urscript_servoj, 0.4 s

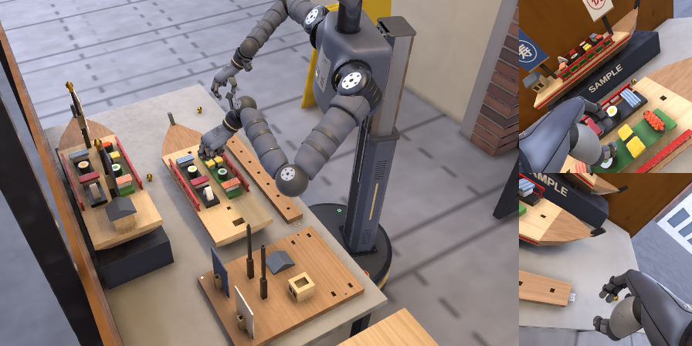R joints 41 80 -63 133 36 -60 65, 430 -300 113, 0 0 -100, 100 0 0, 30, tips 15 24 124, 24 69 125, 6 70 125, -10 40 66, -21 39 60. L joints 55 36 -68 120 27 -94 84, 510 101 143, 5 -11 -99, -98 -21 -2, 28, tips 15 -26 124, 24 -68 125, 7 -68 126, -10 -41 66, -21 -39 59. Torso joints 725. Base. Camera 532 1384 1205, -10 -73 -67, -99 15 -1
servoj([0.7149, 1.3912, -1.1003, 2.3178, 0.6228, -1.0474, 1.1357]) # right
rq_move(174) # right
set_thumb([0.015, 0.024, 0.124]) # right
set_index([0.024, 0.069, 0.125]) # right
set_middle([0.006, 0.070, 0.125]) # right
set_ring([-0.010, 0.040, 0.066]) # right
set_little([-0.021, 0.039, 0.060]) # right
servoj([0.9667, 0.6260, -1.1889, 2.0926, 0.4793, -1.6401, 1.4721]) # left
rq_move(181) # left
set_thumb([0.015, -0.026, 0.124]) # left
set_index([0.024, -0.068, 0.125]) # left
set_middle([0.007, -0.068, 0.126]) # left
set_ring([-0.010, -0.041, 0.066]) # left
set_little([-0.021, -0.039, 0.059]) # left
set_torso([0.725])
set_base([0.000, 0.000, 0.0000])

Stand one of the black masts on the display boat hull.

rq_move(173) # right
set_index([0.024, 0.070, 0.125]) # right
set_ring([-0.011, 0.040, 0.066]) # right
servoj([0.7597, 1.0566, -1.0634, 2.3576, 0.5058, -1.3455, 1.5534]) # left
set_thumb([0.015, -0.025, 0.124]) # left
set_index([0.024, -0.069, 0.125]) # left
set_middle([0.007, -0.069, 0.126]) # left
set_base([0.000, 0.000, 0.0002])
